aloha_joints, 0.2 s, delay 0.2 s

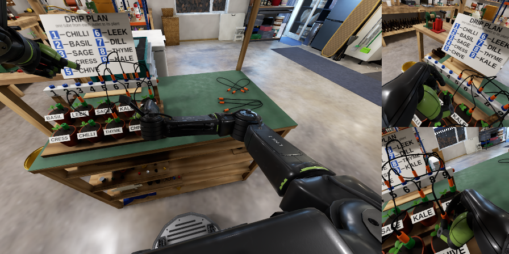R joints 71 9 -83 100 7 -81 141, 556 119 125, 51 65 -56, 83 -56 10, 1, tips 19 34 106, 19 56 107, 7 45 64, -10 43 57, -22 42 51. L joints 112 56 -84 109 60 -85 122, 566 255 324, 58 -40 -71, -57 -82 0, 11, tips 17 -29 106, 18 -66 108, 6 -43 74, -10 -40 66, -22 -39 59. Torso joints 374. Base. Camera 100 -14 491, 65 -14 -74, -21 -98 0
[1.948, 0.982, -1.459, 1.910, 1.041, -1.481, 2.127, 0.11, 0.017, -0.029, 0.106, 0.018, -0.066, 0.108, 0.006, -0.043, 0.074, -0.010, -0.040, 0.066, -0.022, -0.039, 0.059, 1.243, 0.158, -1.443, 1.748, 0.119, -1.415, 2.463, 0.01, 0.019, 0.034, 0.106, 0.019, 0.056, 0.107, 0.007, 0.045, 0.064, -0.010, 0.043, 0.057, -0.022, 0.042, 0.051, 0.374, 0.000, 0.000, 0.000]

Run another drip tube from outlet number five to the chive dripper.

[1.949, 0.980, -1.459, 1.905, 1.042, -1.480, 2.124, 0.12, 0.017, -0.028, 0.106, 0.018, -0.065, 0.108, 0.006, -0.044, 0.074, -0.010, -0.040, 0.066, -0.021, -0.039, 0.059, 1.244, 0.151, -1.507, 1.732, 0.056, -1.415, 2.478, 0.00, 0.020, 0.055, 0.094, 0.024, 0.035, 0.092, 0.007, 0.045, 0.063, -0.010, 0.043, 0.056, -0.021, 0.041, 0.051, 0.373, 0.000, 0.000, 0.000]
